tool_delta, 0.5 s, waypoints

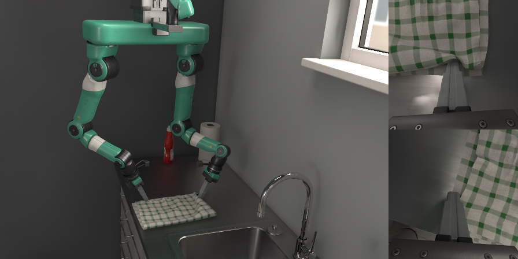R -173 909 1627, 38 89 24, 53 0 -85, 0. L 78 910 1661, -38 91 -18, -45 -1 90, 0. Base. Camera 927, 2 33 94, 100 -6 0

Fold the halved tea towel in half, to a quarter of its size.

R499499501500500500500 L495500501500500500501 B500500500
